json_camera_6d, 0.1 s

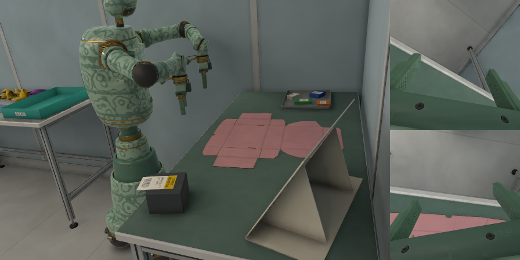R -51 -101 1491, 11 92 37, 2 -38 93, 110. L 55 -254 1773, 11 92 38, 2 -39 92, 100. Base. Camera 595, -12 -92 -38
{"right": {"position": [-0.051, -0.101, 1.491], "rotation": [-0.993, 0.097, 0.063, 0.022, -0.379, 0.925], "gripper": 0.110}, "left": {"position": [0.055, -0.254, 1.773], "rotation": [-0.994, 0.091, 0.065, 0.025, -0.389, 0.921], "gripper": 0.100}, "base": [0.000, 0.000, 0.000]}

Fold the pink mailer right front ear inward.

{"right": {"position": [-0.051, -0.101, 1.491], "rotation": [-0.993, 0.096, 0.063, 0.022, -0.380, 0.925], "gripper": 0.110}, "left": {"position": [0.055, -0.254, 1.773], "rotation": [-0.994, 0.091, 0.065, 0.025, -0.390, 0.921], "gripper": 0.100}, "base": [0.020, -0.013, -0.029]}
